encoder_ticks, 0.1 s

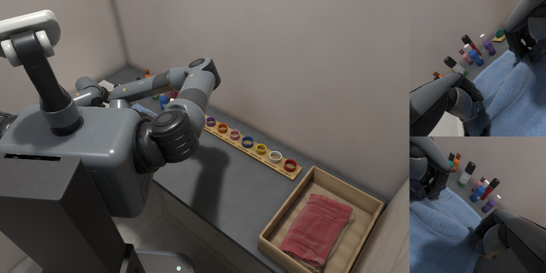R joints 82 27 -95 95 -129 87 -56, 477 9 34, 0 -1 -100, 85 -52 0, 0, tips 17 44 121, 25 60 125, 6 61 124, -13 55 121. L joints 29 51 -46 105 52 -51 7, 578 143 31, 0 0 -100, -73 68 0, 0, tips 18 -45 121, 25 -61 125, 6 -60 124, -13 -55 121. Torso joints 666. Base. Camera -387 -363 933, 68 10 -72, 11 -99 -4
2982,2359,970,3130,575,3042,1413,0,17,44,121,25,60,125,6,61,124,-13,55,121,2383,2628,1520,3241,2636,1472,2127,0,18,-45,121,25,-61,125,6,-60,124,-13,-55,121,666,0,0,2048

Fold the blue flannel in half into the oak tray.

2996,2373,983,3145,594,3050,1404,0,22,76,102,23,35,113,6,48,118,-13,55,121,2394,2639,1530,3259,2657,1447,2133,0,23,-77,101,23,-36,114,6,-47,118,-13,-54,121,667,0,0,2048
